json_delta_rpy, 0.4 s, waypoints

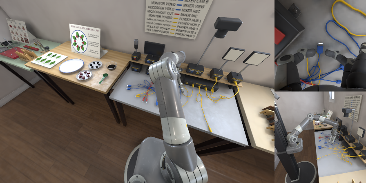R 691 43 21, -8 -6 -100, -75 -65 10, 28, tips 0 -27 158, 30 125 157, 0 24 160, -30 122 159. Base. Head 16 52. Camera 13 178 700, 59 17 -79, 28 -96 0

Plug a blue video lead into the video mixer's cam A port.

{"arm": {"position": {"x": 0.2, "y": -0.2, "z": -17.3}, "rotation": {"roll": 0.0, "pitch": -0.2, "yaw": -0.1}, "thumb": {"thumb_x": 0.0, "thumb_y": 0.1, "thumb_z": 0.1}, "index": {"index_x": 0.0, "index_y": -0.1, "index_z": 0.1}, "middle": {"middle_x": 0.0, "middle_y": 0.1, "middle_z": -0.1}, "ring": {"ring_x": 0.0, "ring_y": 3.8, "ring_z": -3.8}}, "base": {"forward": 0.1, "left": 0.0, "turn_left": 0.0}, "head": {"pan": 0.1, "tilt": 0.0}}
